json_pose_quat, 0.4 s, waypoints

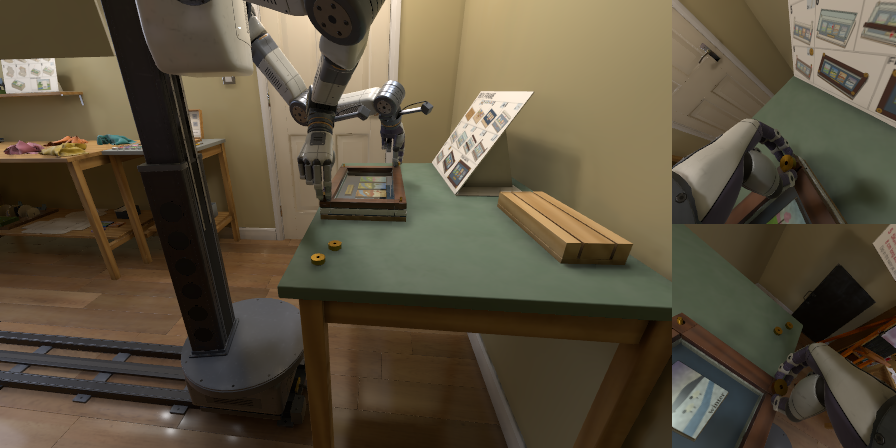R 312 -205 864, 0 -1 -100, -17 -98 1, 19, tips 15 29 124, 24 63 126, 6 63 125, -10 40 65, -22 39 59. L 554 95 863, 0 1 -100, -37 -93 -1, 19, tips 15 -29 124, 24 -63 125, 6 -63 125, -10 -40 65, -21 -39 58. Base. Camera 302 -887 1078, 4 92 -40, 100 -6 -3
{"right": {"position": [0.312, -0.205, 0.864], "rotation": [0.003, 0.996, -0.087, 0.001], "gripper": 0.019, "thumb": [0.015, 0.029, 0.124], "index": [0.024, 0.063, 0.126], "middle": [0.006, 0.063, 0.125], "ring": [-0.010, 0.040, 0.065], "little": [-0.022, 0.039, 0.059]}, "left": {"position": [0.554, 0.095, 0.863], "rotation": [0.003, -0.982, 0.187, 0.002], "gripper": 0.019, "thumb": [0.015, -0.029, 0.124], "index": [0.024, -0.063, 0.125], "middle": [0.006, -0.063, 0.125], "ring": [-0.010, -0.040, 0.065], "little": [-0.021, -0.039, 0.058]}, "base": [0.000, 0.000, 0.000]}

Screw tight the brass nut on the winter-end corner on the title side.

{"right": {"position": [0.310, -0.205, 0.863], "rotation": [0.004, 0.951, -0.309, 0.000], "gripper": 0.004, "thumb": [0.016, 0.043, 0.121], "index": [0.022, 0.054, 0.124], "middle": [0.006, 0.056, 0.123], "ring": [-0.010, 0.040, 0.061], "little": [-0.020, 0.040, 0.055]}, "left": {"rotation": [0.004, -0.915, 0.403, 0.001], "gripper": 0.003, "thumb": [0.016, -0.042, 0.121], "index": [0.023, -0.056, 0.123], "middle": [0.006, -0.055, 0.123], "ring": [-0.010, -0.040, 0.060], "little": [-0.020, -0.040, 0.054]}}
